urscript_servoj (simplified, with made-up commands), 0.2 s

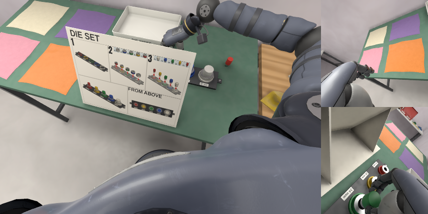R joints 63 59 -72 99 97 -55 -37, 521 -219 92, 0 0 -100, 38 92 0, 26, tips 15 25 124, 24 65 125, 6 67 126, -10 43 56, -22 42 51. L joints 31 79 3 113 79 -92 22, 455 435 333, 0 0 -100, -100 0 0, 96, tips 15 12 123, 21 -106 124, 4 -106 125, -13 -107 122, -28 -104 102. Torso joints 738. Base. Head -20 66. Camera 107 -20 576, 38 -14 -91, -34 -94 0
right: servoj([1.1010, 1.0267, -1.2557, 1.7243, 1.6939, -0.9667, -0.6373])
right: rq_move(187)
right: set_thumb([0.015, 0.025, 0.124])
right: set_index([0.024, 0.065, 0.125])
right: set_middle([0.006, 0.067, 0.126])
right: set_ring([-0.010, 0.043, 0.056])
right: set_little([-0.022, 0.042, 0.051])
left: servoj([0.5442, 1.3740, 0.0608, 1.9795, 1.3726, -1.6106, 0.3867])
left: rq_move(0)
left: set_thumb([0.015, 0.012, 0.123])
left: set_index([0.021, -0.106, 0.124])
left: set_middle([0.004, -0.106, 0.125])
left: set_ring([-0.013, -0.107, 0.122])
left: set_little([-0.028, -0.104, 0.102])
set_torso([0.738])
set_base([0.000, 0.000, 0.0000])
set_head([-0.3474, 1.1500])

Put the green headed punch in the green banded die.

right: servoj([1.0914, 1.0242, -1.2570, 1.7207, 1.6888, -0.9580, -0.6414])
right: rq_move(226)
right: set_thumb([0.016, 0.047, 0.117])
right: set_index([0.022, 0.054, 0.122])
right: set_middle([0.006, 0.055, 0.121])
right: set_ring([-0.010, 0.042, 0.056])
right: set_little([-0.021, 0.041, 0.051])
left: servoj([0.5403, 1.3741, 0.0645, 1.9799, 1.3729, -1.6105, 0.3863])
set_base([0.000, 0.000, 0.0001])
